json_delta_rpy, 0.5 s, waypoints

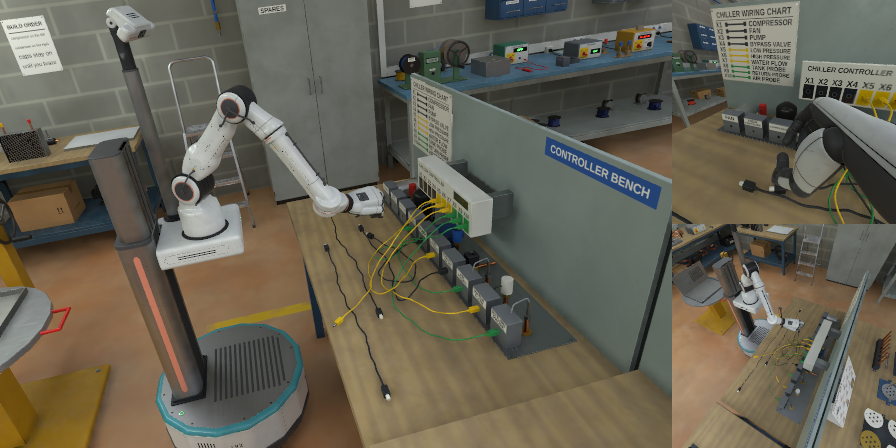R 668 -52 124, 22 59 -77, 96 1 28, 5, tips 24 48 154, 25 86 156, 9 62 105, -14 57 94, -30 56 84. Base. Camera 284 -1569 912, 14 87 -47, 97 -22 -11

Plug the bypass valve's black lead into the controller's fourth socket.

{"arm": {"position": {"x": -4.1, "y": 29.7, "z": -63.0}, "rotation": {"roll": -10.7, "pitch": 15.9, "yaw": 20.1}, "thumb": {"thumb_x": 0.0, "thumb_y": -1.5, "thumb_z": 0.5}, "index": {"index_x": -0.5, "index_y": 0.9, "index_z": -0.1}, "middle": {"middle_x": 0.0, "middle_y": 0.1, "middle_z": 0.2}, "little": {"little_x": 0.4, "little_y": 0.0, "little_z": 0.2}}, "base": {"forward": 0.1, "left": 0.0, "turn_left": 0.0}}
